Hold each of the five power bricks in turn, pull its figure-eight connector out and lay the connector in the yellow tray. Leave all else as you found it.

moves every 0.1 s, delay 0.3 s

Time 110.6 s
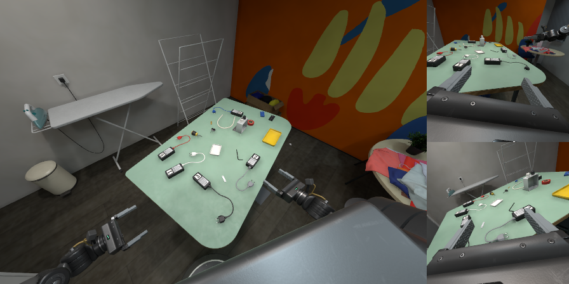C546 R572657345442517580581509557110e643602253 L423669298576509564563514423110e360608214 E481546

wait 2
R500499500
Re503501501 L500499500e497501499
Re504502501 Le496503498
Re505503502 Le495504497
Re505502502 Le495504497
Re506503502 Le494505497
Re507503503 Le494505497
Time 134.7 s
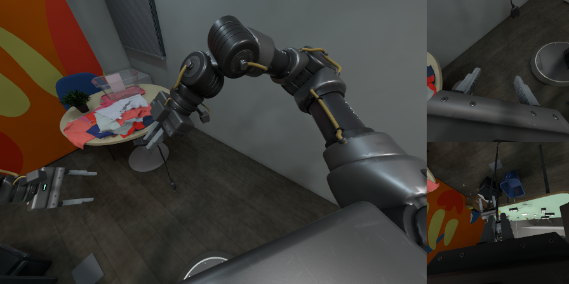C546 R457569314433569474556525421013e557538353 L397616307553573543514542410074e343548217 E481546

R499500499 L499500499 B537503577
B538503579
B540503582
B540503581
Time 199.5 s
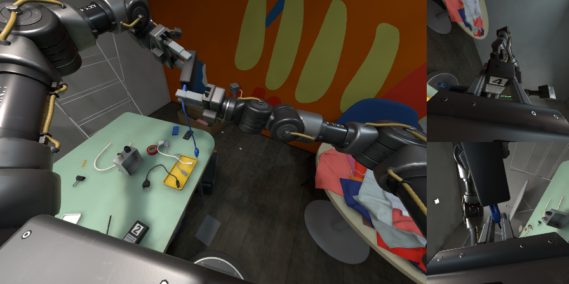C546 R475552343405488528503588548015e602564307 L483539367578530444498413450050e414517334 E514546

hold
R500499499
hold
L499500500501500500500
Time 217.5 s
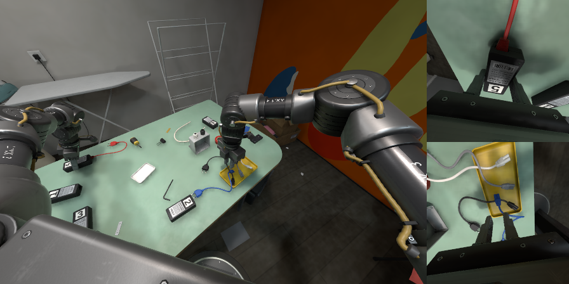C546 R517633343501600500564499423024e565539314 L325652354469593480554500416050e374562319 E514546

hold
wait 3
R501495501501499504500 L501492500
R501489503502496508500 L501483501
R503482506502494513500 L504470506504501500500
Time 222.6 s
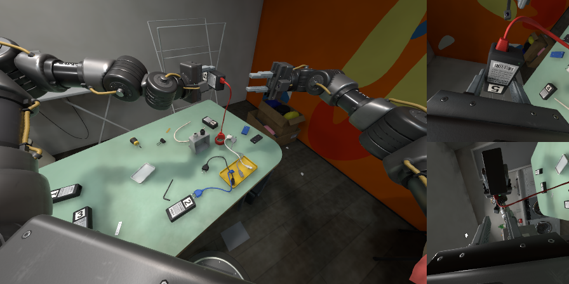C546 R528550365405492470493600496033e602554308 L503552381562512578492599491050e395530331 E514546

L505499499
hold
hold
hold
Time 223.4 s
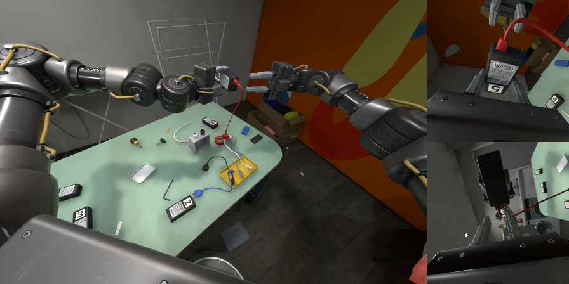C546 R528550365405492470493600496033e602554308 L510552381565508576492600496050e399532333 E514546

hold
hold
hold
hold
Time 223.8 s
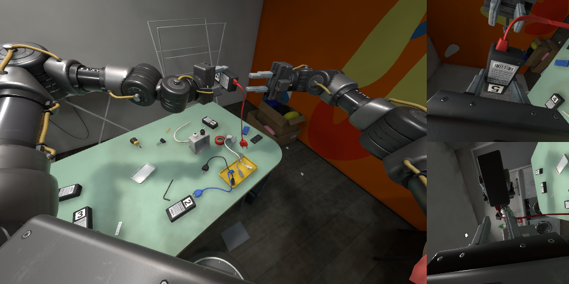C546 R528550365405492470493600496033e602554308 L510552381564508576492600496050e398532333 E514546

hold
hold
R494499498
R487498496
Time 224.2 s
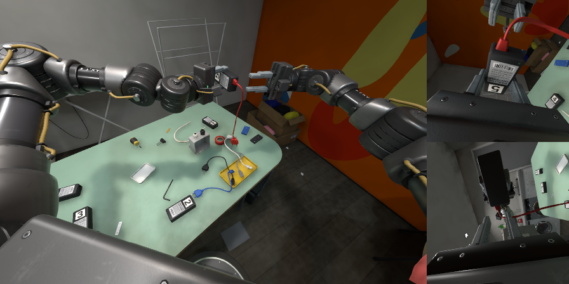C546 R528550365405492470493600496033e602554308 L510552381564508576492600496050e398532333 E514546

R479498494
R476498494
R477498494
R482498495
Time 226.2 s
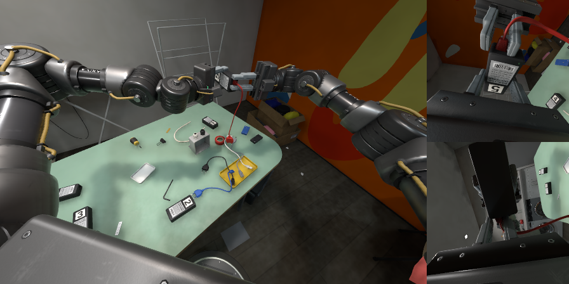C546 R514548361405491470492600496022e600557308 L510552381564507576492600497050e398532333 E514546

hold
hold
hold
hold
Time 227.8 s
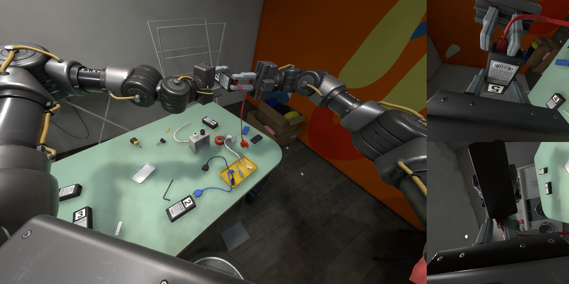C546 R514548361405491470492600496022e600557308 L510552381564507576492600497050e398533333 E514546

hold
hold
hold
hold
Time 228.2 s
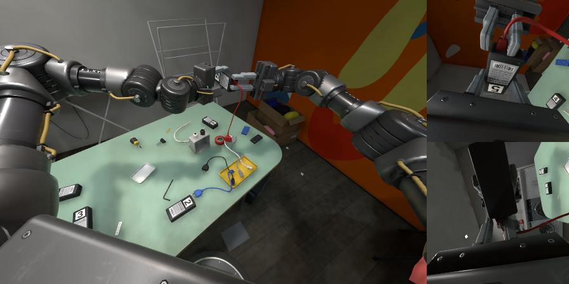C546 R514548361405491470492600496022e600557308 L510552381564507576492600497050e398533333 E514546

hold
hold
hold
hold
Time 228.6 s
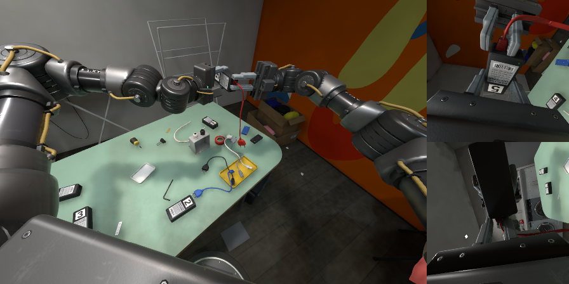C546 R514548361405491470492600496022e600557308 L510552381564507576492600497050e398533333 E514546

hold
hold
hold
hold
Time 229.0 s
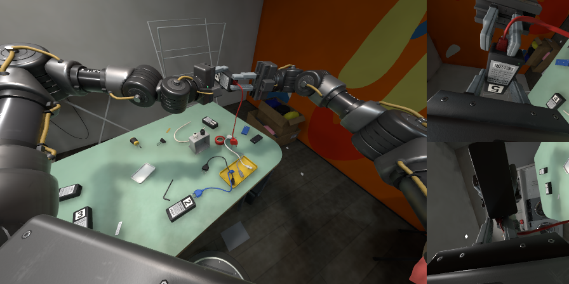C546 R514548361405491470492600496022e600557308 L510552381564507576492600497050e398533333 E514546

hold
hold
hold
hold
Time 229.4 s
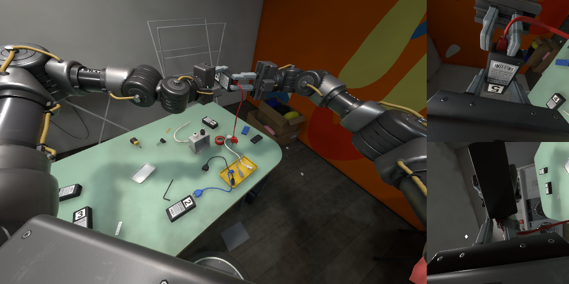C546 R514548361405491470492600496022e600557308 L510552381564507576492600497050e398533333 E514546

hold
hold
hold
hold
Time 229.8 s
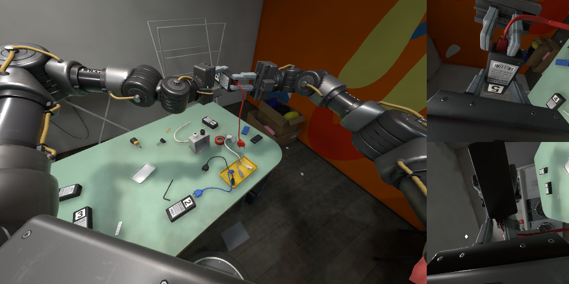C546 R514548361405491470492600496022e600557308 L510552381564507576492600497050e398533333 E514546

hold
hold
hold
hold
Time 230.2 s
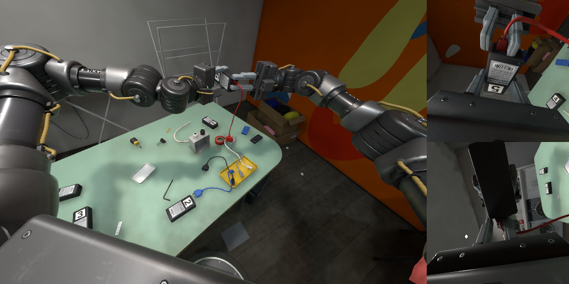C546 R514548361405491470492600496022e600557308 L510552381564507576492600497050e398533333 E514546

hold
hold
hold
hold
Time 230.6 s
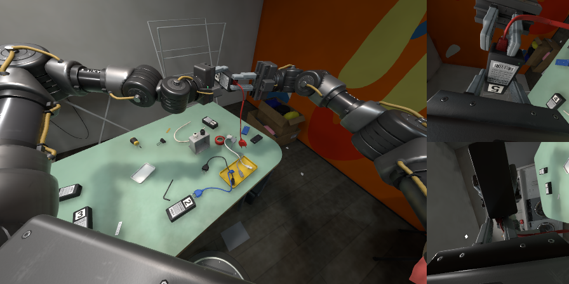C546 R514548361405491470492600496022e600557308 L510552381564507576492600497050e398533333 E514546

hold
hold
hold
hold
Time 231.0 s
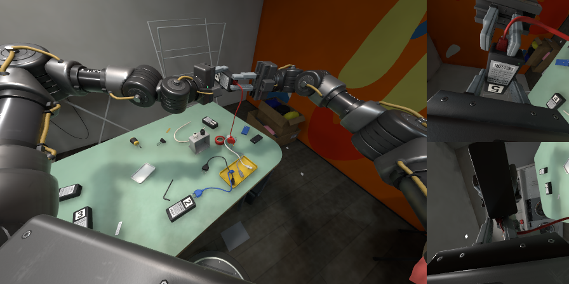C546 R514548361405491470492600496022e600557308 L510552381564507576492600497050e398533333 E514546

hold
hold
hold
hold
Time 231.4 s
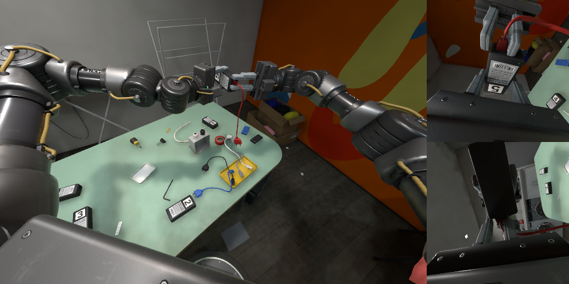C546 R514548361405491470492600496022e600557308 L510552381564507576492600497050e398533333 E514546

hold
hold
hold
hold
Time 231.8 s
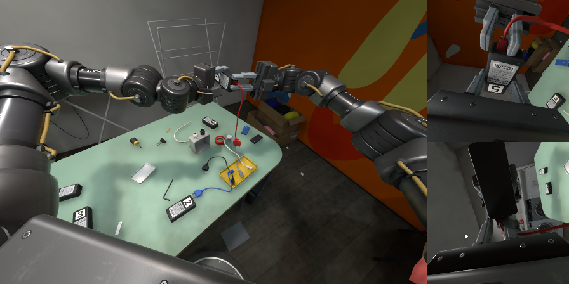C546 R514548361405491470492600496022e600557308 L510552381564507576492600497050e398533333 E514546

hold
hold
hold
hold
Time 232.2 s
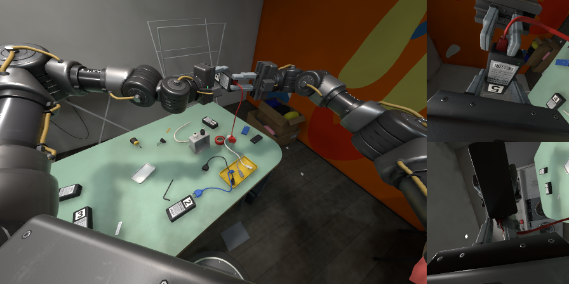C546 R514548361405491470492600496022e600557308 L510552381564507576492600497050e398533333 E514546

hold
hold
hold
hold
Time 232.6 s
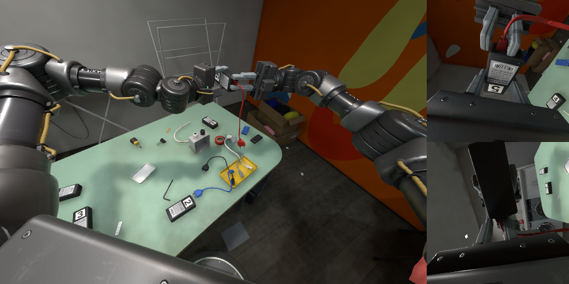C546 R514548361405491470492600496022e600557308 L510552381564507576492600497050e398533333 E514546

hold
hold
hold
hold
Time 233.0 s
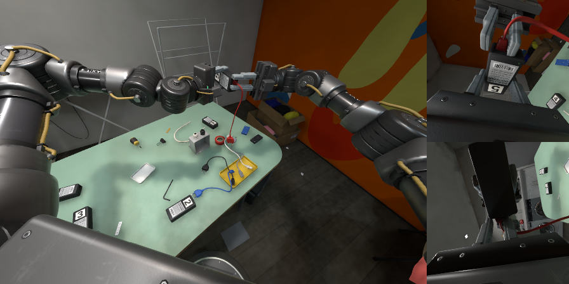C546 R514548361405491470492600496022e600557308 L510552381564507576492600497050e398533333 E514546

hold
hold
hold
hold
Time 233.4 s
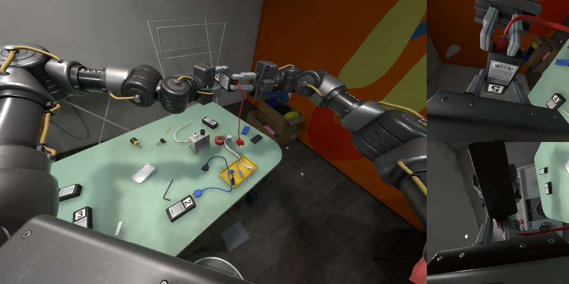C546 R514548361405491470492600496022e600557308 L510552381564507576492600497050e398533333 E514546

hold
hold
hold
hold
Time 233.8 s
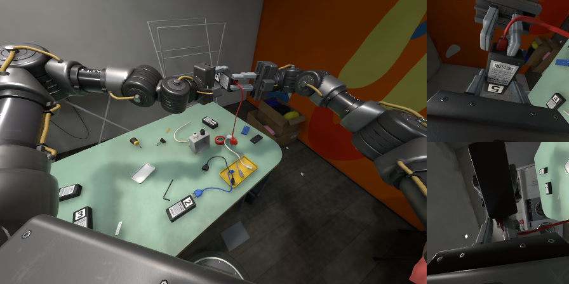C546 R514548361405491470492600496022e600557308 L510552381564507576492600497050e398533333 E514546

hold
R500500500500500500514
hold
L500500499
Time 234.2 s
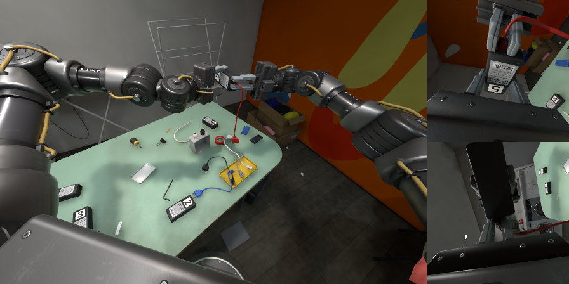C546 R514549361405491470492600496015e600557309 L510552381564507576493600496050e398532333 E514546

hold
hold
hold
hold
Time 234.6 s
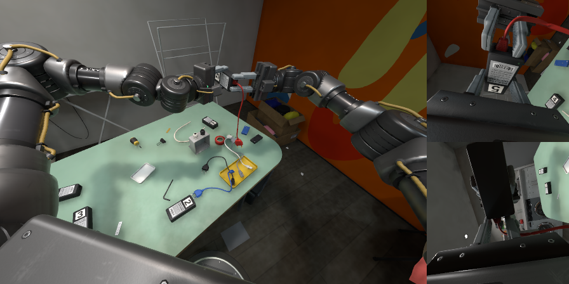C546 R514549361405491470492600496029e600557309 L510552381564508576492600496050e398532333 E514546

R500500499
hold
hold
R500500499500500500479
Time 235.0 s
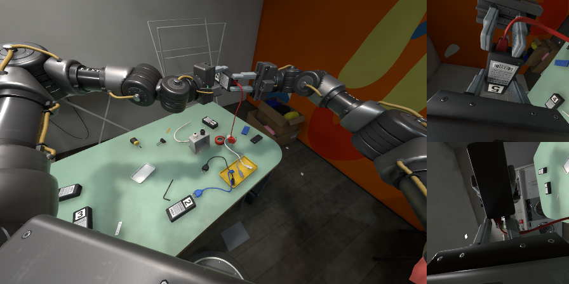C546 R514549361405491470492600496029e600557309 L510552381564508576492600496050e398532333 E514546

hold
hold
hold
hold
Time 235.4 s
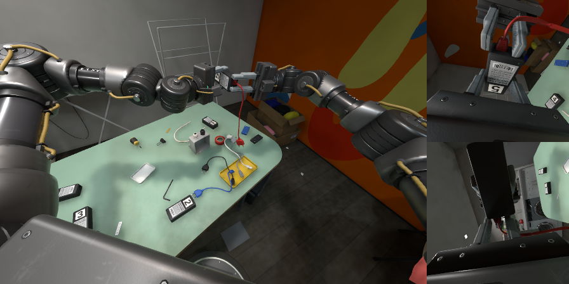C546 R514549361405491470492600496017e600557308 L510552381564508576492600496050e398532333 E514546

hold
hold
R501501497
R502501494
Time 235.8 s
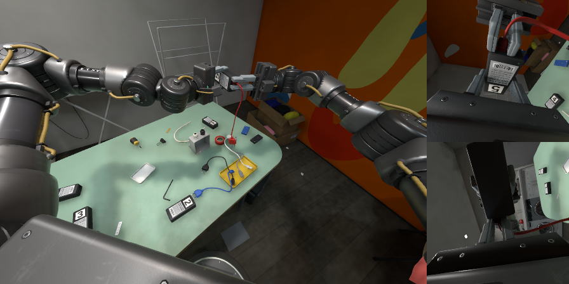C546 R514549361405491470492600496015e600557308 L510552381565508576492600496050e398532333 E514546

R504502492
R506502489
R507502486
R509502483
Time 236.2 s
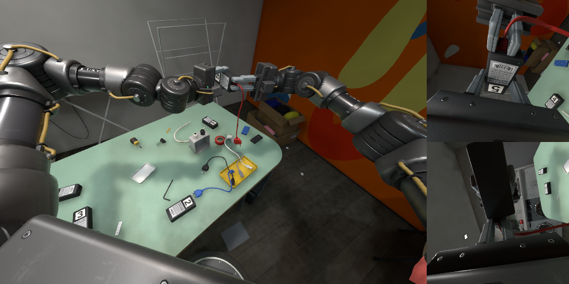C546 R515549360405491471492600496015e602558308 L510552380565508575492600496050e398532333 E514546

R509502483
R506501488
R503500493
hold
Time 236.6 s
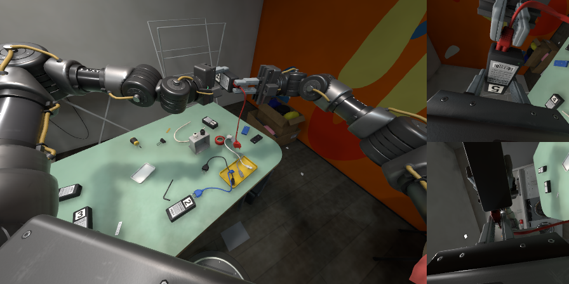C546 R518550354405491471492600496014e608561305 L510552381565508576492600496050e398532333 E514546

hold
hold
hold
hold
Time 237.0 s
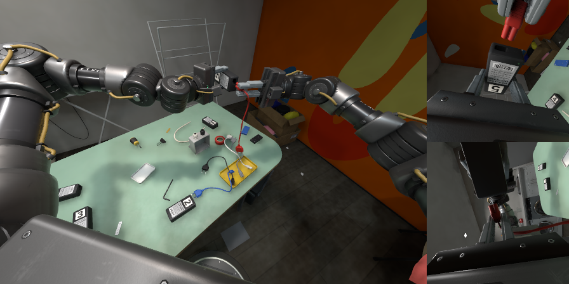C546 R518550353405491470492600496014e610561304 L510552381564508576492600496050e398532333 E514546

R500501504503502499500 L489505498496500500500
R500503510507505497500 L476512497492499501500
R499505516510509496500 L461519496487498502500
R499506519513511495500 L450524495484496503500
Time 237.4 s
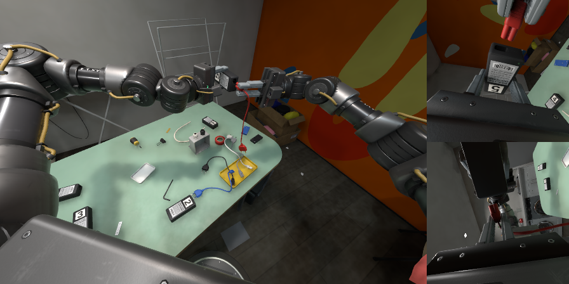C546 R518551353405492471493600497014e609561304 L508553380564510576492600494050e397532332 E514546

R500507521515512494500 L446526493482495503500e464492473
R500507521515512493500 L446527493482495503500e465494471
R501507522516511492500 L446528494482495504500e466499471
R501507522516511492500 L445528494482494504500e468502471
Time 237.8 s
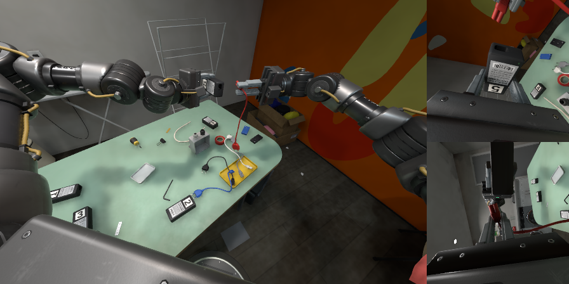C546 R518553361401503484500599516014e611556303 L490562378560527575490596473050e384530323 E514546

R501507523515511491500 L444528493482493504500
R501508522515510491500 L444528493482493504500
R501507522515509490500 L446527493483493504500
R502507522515509489500 L446527493483492504500
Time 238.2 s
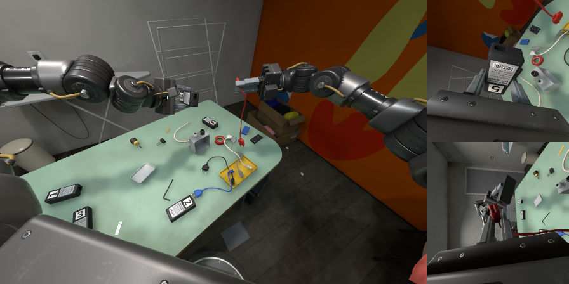C546 R518556371401516502515592536014e611549303 L467574375553549569489585448050e370531311 E514546

R502507522515509489500 L444527493483491504500
R502507522514508489500 L444526493484491505500
R502507521514508488500 L444526493484491506500e488507483
R503507522514508487500 L444526493485490506500e491507486
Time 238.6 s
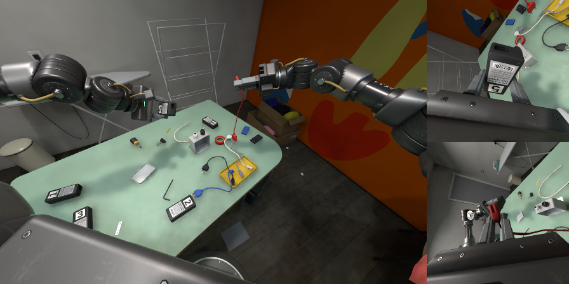C546 R519559379405526517531581550014e610543303 L447584373544565562492571430050e360537300 E514546

R503507521513507487500 L445526493485490506500e492507488
R503506522513507486500 L445526492485490506500e494507491
R503507522513507485500 L445525493486489506500e496507494
R503506521512506485500 L443526492486489507500e497504495
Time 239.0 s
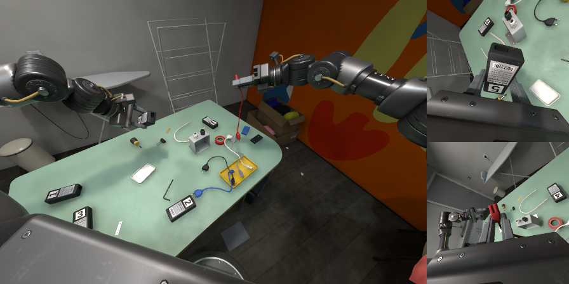C546 R520562388413537533550562561014e606537304 L423596369531581550498553415050e356540294 E514546

R504507521512506485500 L443526492486489508500e499503499
R504506521512506484500 L443524492487489508500e502502503
R504506521511505484500 L444524492487488509500
R504506521510505483500 L443524492487488509500
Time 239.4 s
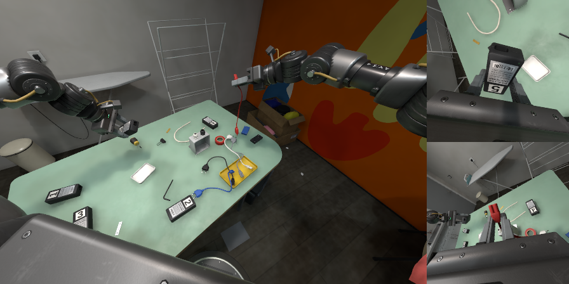C546 R521565397426546548566538565014e600531305 L400607366517592535508534406050e354543291 E514546

R504505521510505483500 L444524492488489509500
R504506521509505483500 L443524492489489510500
R504506520508504482500 L443524492489488511500
R504507518508504482500 L444523492489488511500e512497520
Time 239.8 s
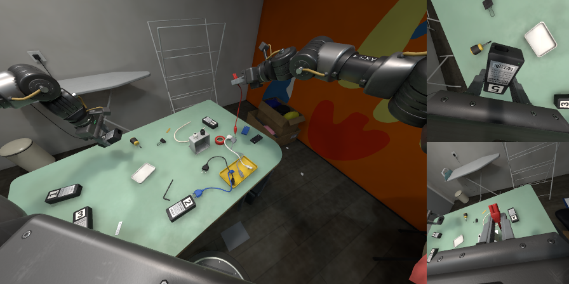C546 R522568408443554562577508563014e591526307 L374619361501599517523516404050e355544293 E514546

R504509514506502482500 L444523492489488511500e515496523
R504511510504501482500 L443522493490489512500e518501527
R505513504503499483500 L444522493491489513500
R504515499501497483500 L447522493491490512500
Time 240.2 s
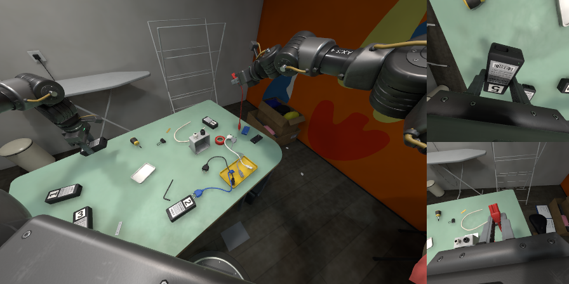C546 R524571415459558570579483559014e579524309 L354628358487599501536506407050e360543301 E514546

R504518494499495483500 L457525494493492510500
R504521490498493483500 L468529497495494508500
R504525484496491484500e496500500 L482530499498497506500e516533517
R504526479494490485500e501503501 L493527500
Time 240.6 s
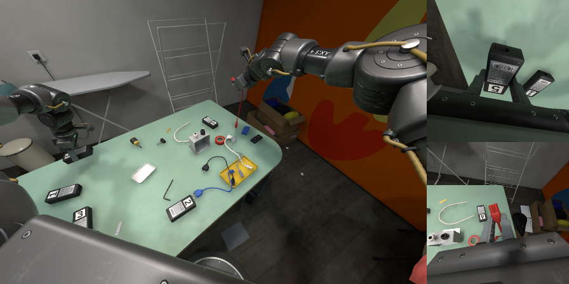C546 R525576416472564571570463561014e570523310 L331638354474595484550500414050e369549314 E514546

R504527475493488486500 L499519500
R504527474493487486500 L501511500500501500524
R504527474493487487500e502502501
R504528474492487487500e504506501 L501501500500500500500
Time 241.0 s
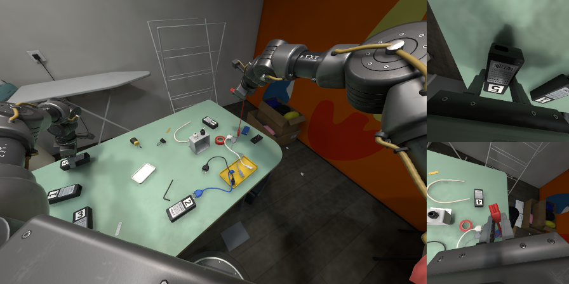C546 R527587409479574564551452571014e570523309 L325650353469593480554500416050e374560318 E514546

R504529474492486488500
R503529474492485488500 L500498500
R502528474492485489500e499506502 L501489500
R503527474492485489500e499509503 L502478501501500499500
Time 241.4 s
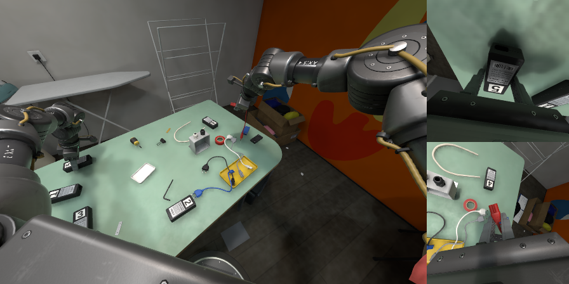C546 R528599399483583553527452584014e571524310 L325652354469593480554500416071e374562319 E514546

R504528473491485490500e499509503 L508467502506501496500
R504527474491485491500e498510503 L516461502511502492500
R503527473491485491500e497511503 L530467498514503490500
R503526473491484491500e497512503 L544476495515503489500
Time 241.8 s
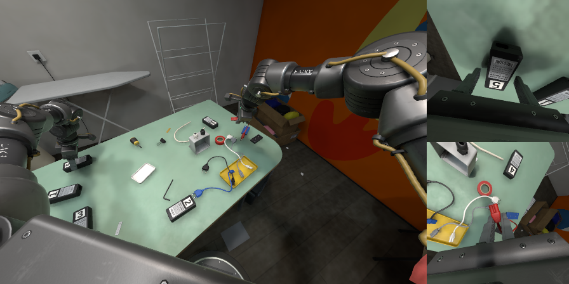C546 R530611388487591540500460592014e571527311 L325646354469593481554501416074e370554315 E514546

R503527474491484492500e497512503 L552481495516503488500
R504528475491484493500e496512503 L554482495516503488500
R504527475491484494500 L555482495516503488500
R503527474490483494500 L556482494516503487500
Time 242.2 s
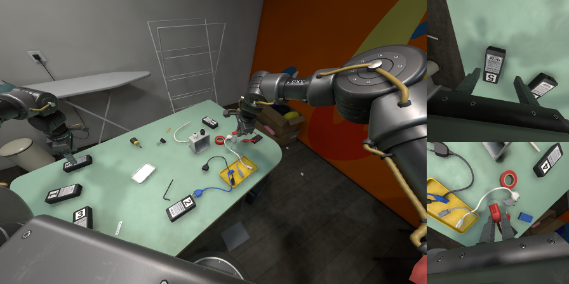C546 R531622378492596525474474593014e570532313 L340633354482598503551511415074e354550292 E514546

R503526474490483495500 L555482493516503487500
R503524476491484496500 L554482493516503488500
R503520480492487497500 L553482494515503488500
R502514486494491498500 L549482495514503488500
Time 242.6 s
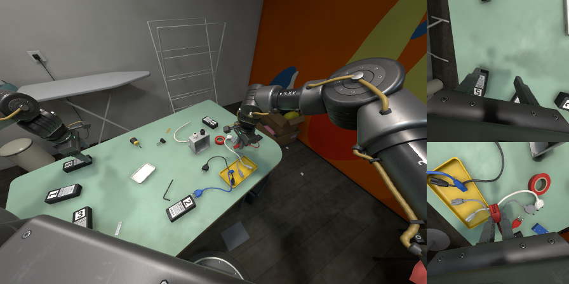C546 R532634367497599511451489586014e567536313 L362625352499596527550524417074e347557274 E514546

R501508493 L538487496511503491500
L524492497507502494500
R500500500500500499500 L512497498
L504499499
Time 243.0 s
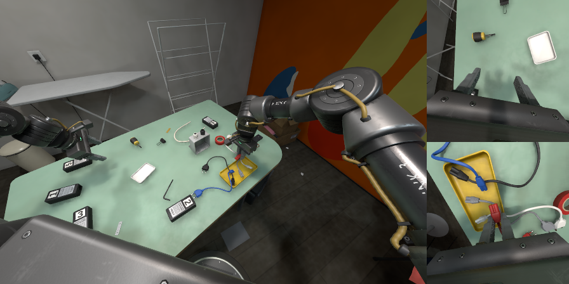C546 R533642359500600500437500577014e564539314 L384617350515586548551535421074e345563264 E514546

R500500500500500500500
L500500500500500499500
hold
hold
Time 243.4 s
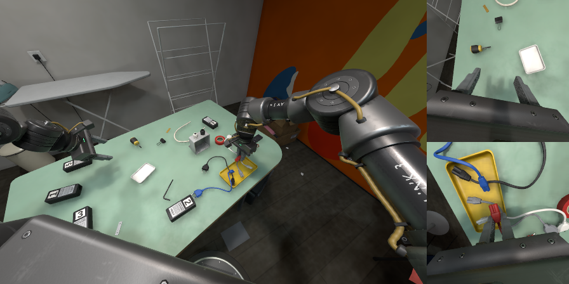C546 R533642359500600500437500577014e564539314 L387617349518585550551535422074e345564262 E514546

R500505499
R501511498500499500500e502512502
R501517497e506517502
R501520496
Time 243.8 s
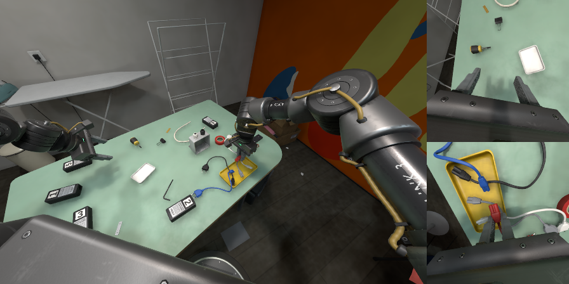C546 R533642359500600500437500577014e564540314 L387617349518585550551535422074e345564262 E514546

R500520496500499500500
R500515497500499500510
R500508499500500500509
hold
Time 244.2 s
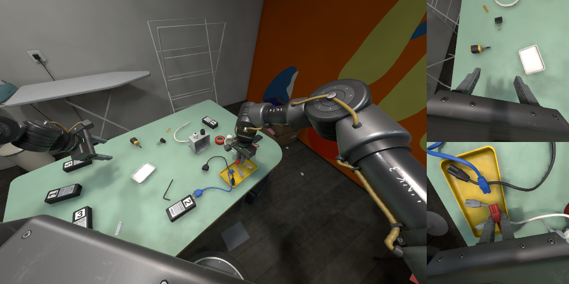C546 R533649358500600500436500577014e565546315 L387616349518585550551535422074e345564262 E514546

hold
hold
hold
hold
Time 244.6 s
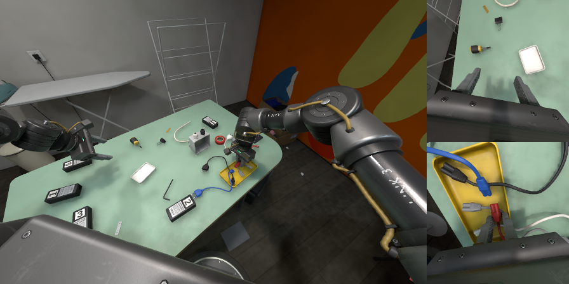C546 R533652357500600500436500576023e565548315 L387616349518585550551535422074e345564262 E514546

hold
hold
hold
R501501500
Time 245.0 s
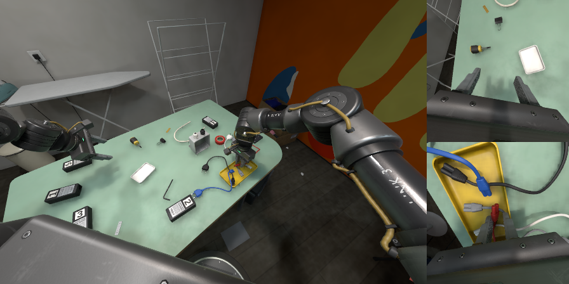C546 R533652357500600500436500576023e565548315 L387616349518585550551535422074e345564262 E514546

hold
hold
hold
hold
